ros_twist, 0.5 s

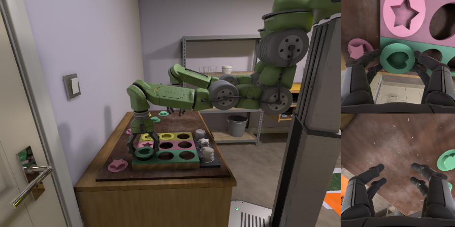R 565 -67 106, 0 0 -100, 98 -18 0, 59, tips 18 -38 147, 18 37 147, -18 37 147, -18 -37 146. L 538 362 74, 0 0 -100, -86 -52 0, 70, tips 18 42 147, 18 -45 147, -18 -45 147, -18 42 147. Base. Camera 171 895 456, 39 -86 -33, -91 -40 -3

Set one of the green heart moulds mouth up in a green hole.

right_twist: {linear: {x: 0.000, y: 0.000, z: 0.000}, angular: {x: 0.00, y: 0.00, z: 0.00}}
right_gripper: {position: 0.059}
right_thumb: {thumb_x: 0.000, thumb_y: 0.000, thumb_z: 0.000}
right_index: {index_x: 0.000, index_y: 0.000, index_z: 0.000}
right_middle: {middle_x: 0.000, middle_y: 0.000, middle_z: 0.000}
right_ring: {ring_x: 0.000, ring_y: 0.000, ring_z: 0.000}
left_twist: {linear: {x: -0.001, y: -0.001, z: -0.024}, angular: {x: 0.00, y: 0.00, z: 0.00}}
left_gripper: {position: 0.055}
left_thumb: {thumb_x: 0.000, thumb_y: 0.000, thumb_z: 0.000}
left_index: {index_x: 0.000, index_y: 0.000, index_z: 0.000}
left_middle: {middle_x: 0.000, middle_y: 0.000, middle_z: 0.000}
left_ring: {ring_x: 0.000, ring_y: 0.000, ring_z: 0.000}
cmd_vel: {linear: {x: 0.000, y: 0.000}, angular: {z: 0.000}}
